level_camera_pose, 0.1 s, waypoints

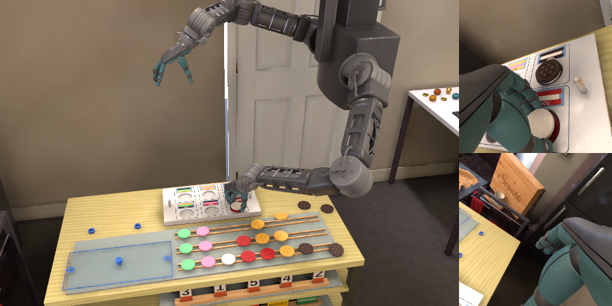R -198 607 1420, 0 100 0, -99 0 -16, 96, tips 15 -12 123, 21 106 124, 4 106 125, -13 107 122. L 22 1056 1288, 0 100 -1, 63 0 -78, 43, tips 15 -17 125, 24 -75 126, 6 -75 125, -10 -41 61. Base. Camera 1095, 0 54 84, 100 1 0
R451652605500600500401500484096t500500500i500500500m500500500r500500500 L505764572500600499563500422043t500500500i500500500m500500500r500500500 B500500500

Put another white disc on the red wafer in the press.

L506762570500600499563500422051t500503500i500496500m500496500r500500501
